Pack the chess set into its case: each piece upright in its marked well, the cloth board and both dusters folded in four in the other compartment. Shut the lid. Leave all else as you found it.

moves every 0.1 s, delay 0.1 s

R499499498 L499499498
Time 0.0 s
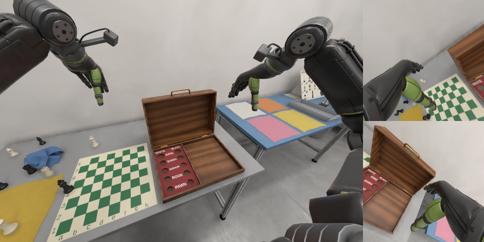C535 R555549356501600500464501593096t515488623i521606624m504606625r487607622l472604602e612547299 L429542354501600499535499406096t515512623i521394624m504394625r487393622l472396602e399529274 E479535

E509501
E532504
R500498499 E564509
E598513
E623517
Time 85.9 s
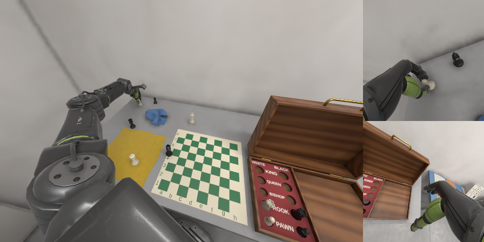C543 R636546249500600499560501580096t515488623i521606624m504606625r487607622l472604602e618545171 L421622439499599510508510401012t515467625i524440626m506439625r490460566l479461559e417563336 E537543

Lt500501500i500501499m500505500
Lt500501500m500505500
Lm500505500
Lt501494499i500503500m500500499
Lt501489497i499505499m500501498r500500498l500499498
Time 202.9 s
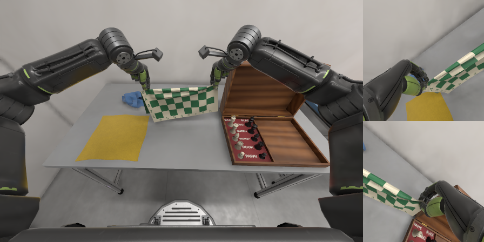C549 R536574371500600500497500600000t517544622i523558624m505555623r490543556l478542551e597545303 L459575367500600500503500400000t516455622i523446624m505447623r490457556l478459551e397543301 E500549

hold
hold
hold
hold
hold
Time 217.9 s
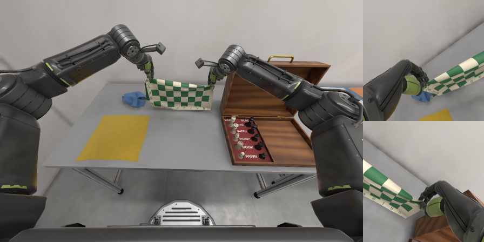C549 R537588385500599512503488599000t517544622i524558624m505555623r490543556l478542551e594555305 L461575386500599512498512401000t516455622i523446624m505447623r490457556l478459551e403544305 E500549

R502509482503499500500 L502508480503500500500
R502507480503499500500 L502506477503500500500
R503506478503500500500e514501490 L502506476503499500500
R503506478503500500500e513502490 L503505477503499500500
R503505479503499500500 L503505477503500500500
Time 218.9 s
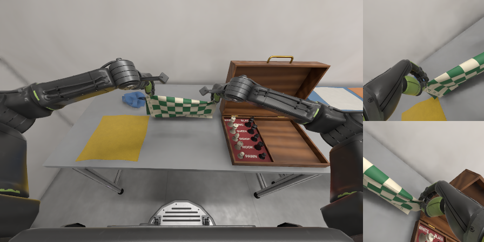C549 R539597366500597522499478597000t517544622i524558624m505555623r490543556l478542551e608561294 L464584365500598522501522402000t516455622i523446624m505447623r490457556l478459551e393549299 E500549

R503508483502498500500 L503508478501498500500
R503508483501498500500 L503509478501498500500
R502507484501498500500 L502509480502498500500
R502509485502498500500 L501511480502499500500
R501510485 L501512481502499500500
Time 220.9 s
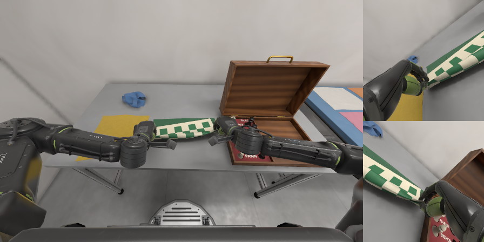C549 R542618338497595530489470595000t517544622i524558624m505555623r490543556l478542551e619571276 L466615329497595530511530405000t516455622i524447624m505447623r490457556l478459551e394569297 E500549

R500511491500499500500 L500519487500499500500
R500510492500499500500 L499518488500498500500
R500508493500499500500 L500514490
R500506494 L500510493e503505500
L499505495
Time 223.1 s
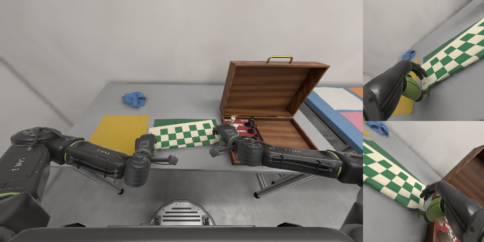C549 R542623333496595530487470595036t515521624i524572625m506572625r490540566l478540559e620573274 L466624322496595530513530405035t515478624i524428625m507428625r490459566l479461560e396576296 E500549

Rt500499500
hold
hold
R500493499499499499500 L499494498498500500500
R499487498497498499500 L499487497497500500500
R498479497495497499500 L499481497496500499500
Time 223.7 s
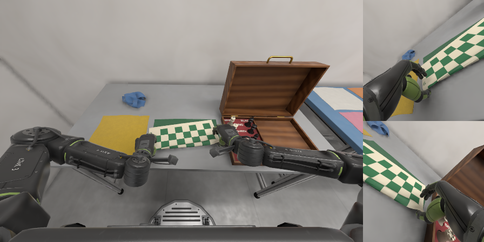C549 R542622333496596528486471595037t515520624i524573625m506573625r490540566l479539560e620572274 L466622321496596528513528405037t515479624i524427626m507427625r490460566l479461560e396574297 E500549

R498477496494497499500 L500482498496500499500
R499483497 L500489498497500500500
hold
hold
R499499499
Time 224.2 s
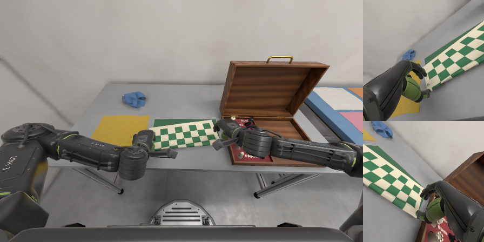C549 R541615332497597522483478596037t515520624i524573625m506573625r490540566l479539560e621568275 L466617320497597523513523404037t515479624i524427626m507427625r490460566l479461560e395572297 E500549

L499499501
R499496501499499500500 L498499505499500500500
R500492503497498500500e501491503 L495498510497500499500t500499500i500501500m500501500e493489497
R500487505496497499500e500487505 L492497516495500499500
R499484507495497499500 L490497521493500499500t500498500
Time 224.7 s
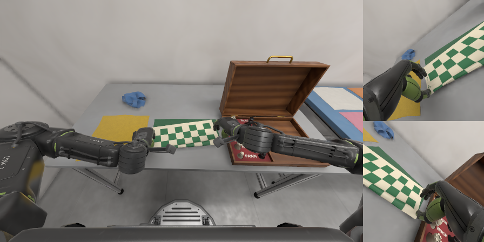C549 R541612333497598518480481596037t515520624i524573625m506573625r490540566l479539560e621564276 L465616325497598519513519403036t515479624i523428625m507428625r490460566l479461560e392568296 E500549

R498483507495497499500 L490496523493499499500t500499500i500501500
R499483507495496499500 L489496523493499499500
R500483508495496499500 L489496523493500499500t500495499i500503499m500503499r500500499l500500499
R499482507494496499500 L490496523493500498500t500499500i500501500m499500500r500499500l501500500
R498483506495495499500 L491499522494500498500t500496500i500502500m500502500
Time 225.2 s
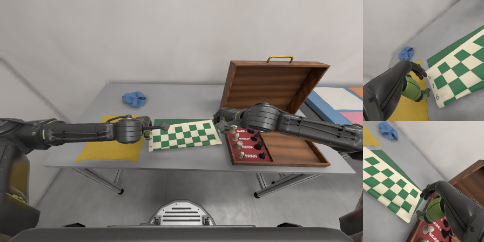C549 R541604337498600508473492596037t515520624i524573625m506573625r490540566l479539560e620559279 L459615337499600505514505401030t515475624i523430625m506430625r490460566l479461559e388562293 E500549

R498484506496493499500 L492502520495500499500t501493499i500504500m500503500r500500497l500500498
R499485505497491499500 L494507515t500501500i501500500m500501500r500501500l500500501
R499485504498488499500 L497512511i500498500m500499500l500500501
R499486504498486499500 L498516510500500500500r500500502e503504502
R498487504498486499500 L499516509
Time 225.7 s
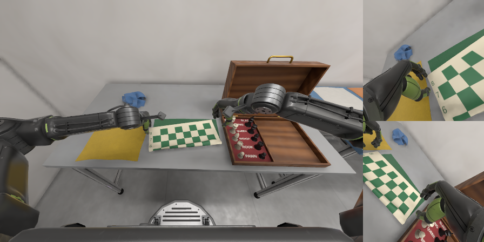C549 R540596340499600502455498589037t515520624i524573625m506573625r490540566l479539560e619555281 L457620345500600500514500401030t515475624i524430625m506430625r490460566l479461560e388563293 E500549

R498489503498489499500 L499512508
R499492502499492500500 L499509505
R499495500500495500500
L500500499
L500499499
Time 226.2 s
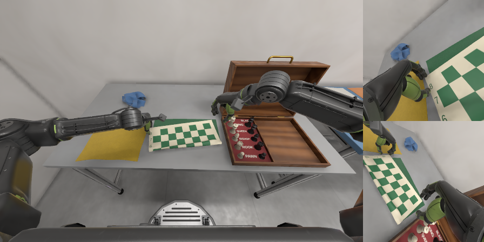C549 R540593341500600500444500583037t515520624i524573625m506573625r490540566l479539560e619554282 L457624348500600500514500401031t515476624i524430625m506430625r490460566l479461560e389565293 E500549

R500499499
hold
L500500499
L500502499
L501504498
L501505498
L501505498
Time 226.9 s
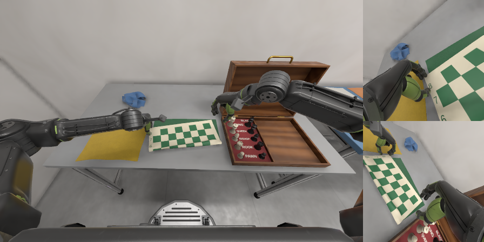C549 R540593341500600500444500583037t515520624i524573625m506573625r490540566l479539560e619554282 L457626348500600500514500401031t515476624i524430625m506430625r490460566l479461560e389566293 E500549

L501505498
L501504498
L501503499
hold
hold
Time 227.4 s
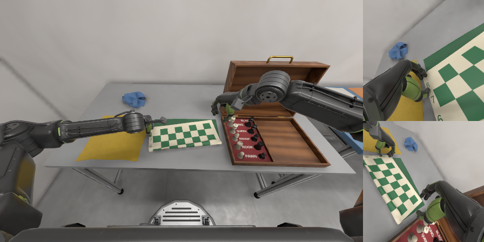C549 R540593341500600500444500583037t515520624i524573625m506573625r490540566l479539560e619554282 L457628348500600500514500401031t514476624i523430625m506430625r490460566l479461560e390567294 E500549

hold
Lt501496500i500501500m500501500
Lt502488498i500505499m500505499r500500498l500500498
Lt503481495i499509498m500509497r500500497
Lt502482495i499509498m500508497r500500497l501500497
Lt500493498i500504499m500504499r500500497
Lt499503502i500500501m500500501r500500497l501499497
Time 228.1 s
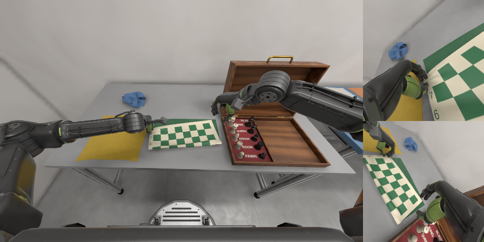C549 R540593341500600500444500583037t515520624i524573625m506573625r490540566l479539560e619554282 L457629347501600500514500401003t517457620i523439623m506439622r490460563l479461557e390567294 E500549

Lt499506503m500499502r500500497
Lt500506502i500498501r500500497l500500498
Lt500502501i501499501m500501501r500499497l500500498
Lt500502501m500500501r500499498l500499498
Lt500497500i500501501m500502500r499498499l500499499
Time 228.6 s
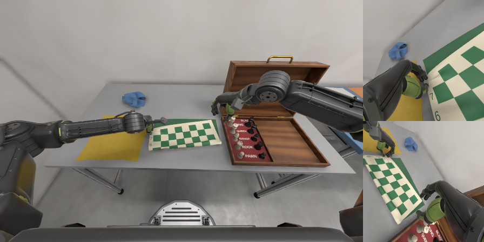C549 R540593341500600500444500583037t515520624i524573625m506573625r490540566l479539560e619554282 L457628347500600500514500401009t516463622i523439624m506439624r490460558l479460553e390567294 E500549

Lt500493498i500503500m500504499l500499499
Lt501487495i499506498m499507497r500499499
Lt501488496i499507498m499507498r500499499
Lt502486494i499508497m500507497r500499499l500500499
Lm500506498r500499499
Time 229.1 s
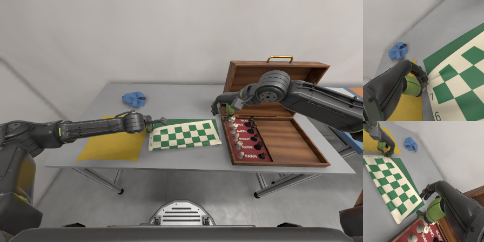C549 R540593341500600500444500583037t515520624i524573625m506573625r490540566l479539560e619554282 L457628347500600500514500401000t516453620i523444623m505446622r490458557l478459552e390567294 E500549

Lt502487494i499509497m500506497
Lt502487494m500506497
Li498509497m500506497
Lt502486494i498510497m499507498
Lm499507497l500499499
Lt502485493m499507497
Li497511496m500507497
Lt502485492r500500499
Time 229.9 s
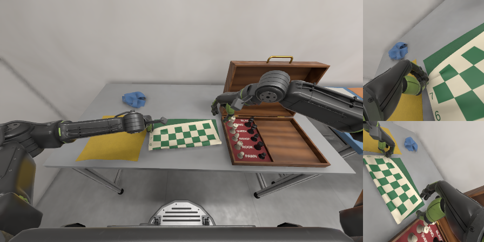C549 R540593341500600500444500583037t515520624i524573625m506573625r490540566l479539560e619554282 L457628347501600500514500401000t516451620i524445624m505449622r490457556l478458551e390567294 E500549

Lt502484492m500507496
Li498512495m499508496
hold
hold
L500500500
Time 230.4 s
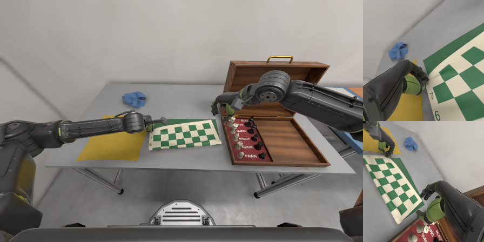C549 R540593341500600500444500583037t515520624i524573625m506573625r490540566l479539560e619554282 L457628347501600500514500401000t516451620i523446624m505450623r490457556l478458550e390567294 E500549

L500498501
L501496502
L501493504
L502492504
L502492504t502484492
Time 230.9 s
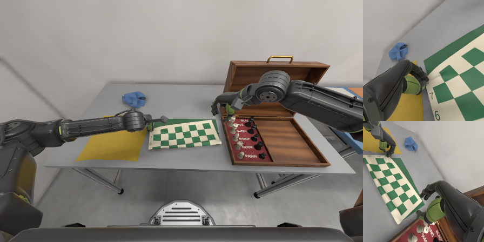C549 R540593341500600500444500583037t515520624i524573625m506573625r490540566l479539560e619554281 L458627349500600500514500401000t516451620i524446625m505450622r490457556l478458550e391566294 E500549

L501494503t499506504i500502501m501499503r500503510l501503509
L500495502i500503501
Lt499504503i500505500m501501502r500501508
Lt499500501i499504499m500501500
L500499499t499497499i499505498m500502499r500499498l500500498
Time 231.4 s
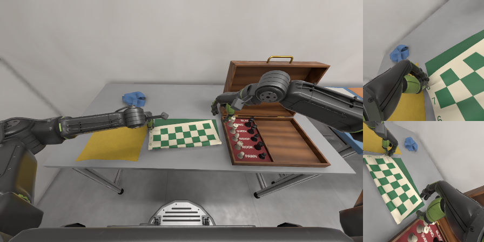C549 R540593341500600500444500583037t515520624i524573625m506573625r490540566l479539560e619554281 L458625350500600500514500401000t516455624i524447626m506450626r490460566l479461559e391566295 E500549

Lt499499499i499504498m500501499
Li499504499
Lt499498499m500501499r500500499
Lr500500498l501499499
L499500500
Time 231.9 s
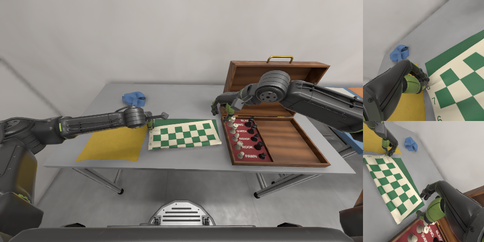C549 R540593341500600500444500583037t515520624i524573625m506573625r490540566l479539560e619554281 L458625350500600500514500401000t517455624i524447626m506451625r490459563l478461557e391566295 E500549

L499501500t499498499
L498502501l500500499
L498503502
L498504502
L499505500m499500500
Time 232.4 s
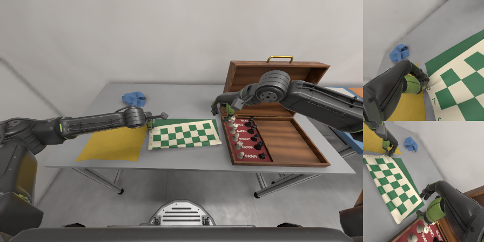C549 R540593341500600500444500583037t515520624i524573625m506573625r490540566l479539560e619554281 L458626351500600500514500401000t516455623i524447626m506451625r490459562l479460555e391567295 E500549

L499504499
L500503499r500500499
Lt501491496i498507497m500504498
Lt502481491i497512495m500509495l500500499
Lt503475488i496515493m499512493r500499498l500499498
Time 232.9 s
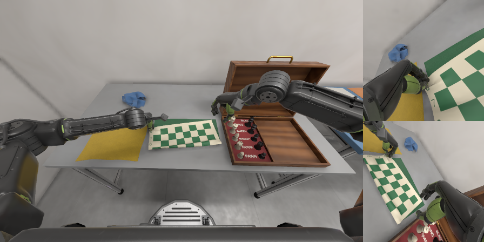C549 R540593341500600500444500583037t515520624i524573625m506573625r490540566l479539560e619554282 L458628351500600500514500401000t516454623i524448626m505451625r490459561l479460555e391567295 E500549

Lm500511493r500500497
Lt502477489r499499497l500499498
L500500500m498509494l500499498
L500500502500501500500r500499498l500499498
L501499504500502500500t502485491i495510495m500504498r500499498
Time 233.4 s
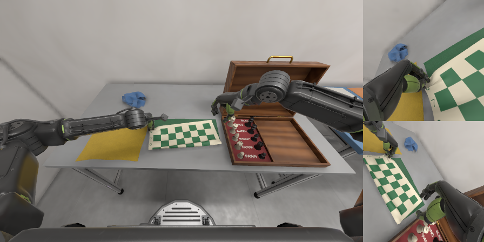C549 R540593341500600500444500583037t515520624i524573625m506573625r490540566l479539560e619554282 L458628352500600500514500401000t516445620i526452624m505458620r490458557l478458552e391567295 E500549

L502499506500502500500t502486492r500499499
L503499508500502500500
L502499508500502500500
L502499507500502500500
L502499507500502500500
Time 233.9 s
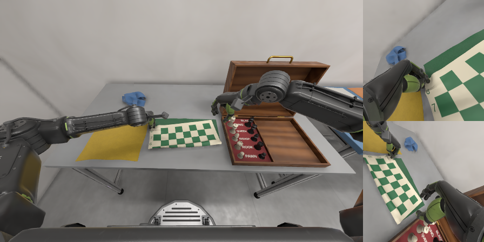C549 R540593341500600500444500583037t515520624i524573625m506573625r490540566l479539560e619554281 L459628355500600500510500401000t516444620i525452624m505458620r490457556l478458551e393567296 E500549

L502499506500502500500
L502499505501502500500
hold
L500499500
hold
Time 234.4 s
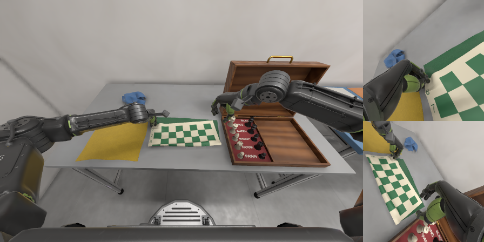C549 R540593341500600500444500583037t515520624i524573625m506573625r490540566l479539560e619554281 L460628358500600500507500400000t516444620i525452624m505458620r490457556l478458551e394567297 E500549

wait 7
Lt502486492
L500498499t501491495i496507497m500502499r500499499l500500499
L500497499t502487492i495509496m500503498
L500495499t502490494i496508496m500502499r500500501l501500500
L499493500t501501499i498503498m500495502l500501501
L499492500t500515504i499494501m501486505r500504506l501503505
L500492499t499520505i500491501m501483505r500503509l501503508
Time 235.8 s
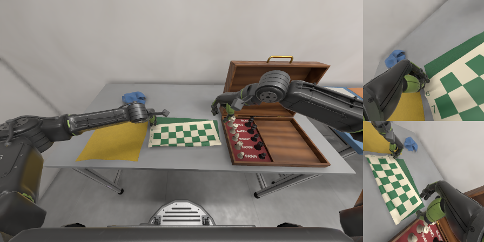C549 R540593341500600500444500583037t515520624i524573625m506573625r490540566l479539560e619554281 L460626358500600500507500400000t516445619i524451624m505458619r490457557l478459551e394566297 E500549

L500493498t499522505i501489502m500482507
L499494498t498522505i502491502m500482508
L498496496t498525505i502489502m500481508r500500502
L498497494i499494501m500490502r500500501l500500501
L498498493t500509500i499493500m501492500
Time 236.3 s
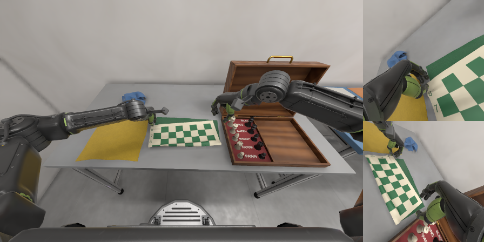C549 R540593341500600500444500583037t515520624i524573625m506573625r490540566l479539560e619554281 L459624357500600500507500400016t514468623i526437626m505439626r490460566l479461559e392565296 E500549

L497498493500499500500t500505501
L497499493t500507501i499494499m501493500
L497499493t501504501e498495499
L497498493t501506500i499494499m500494499e497496498
L497497494m500496500
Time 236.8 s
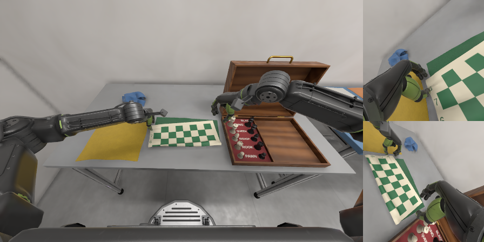C549 R540593341500600500444500583037t515520624i524573625m506573625r490540566l479539560e619554281 L458623354500600500508500400034t515478624i524429626m506428626r490460566l479461560e391564295 E500549

L497498493t500506500i500494500m500494500
L497499493500499500500
L498499494t500505500i500495500m500495500
L498498495i500497500
hold
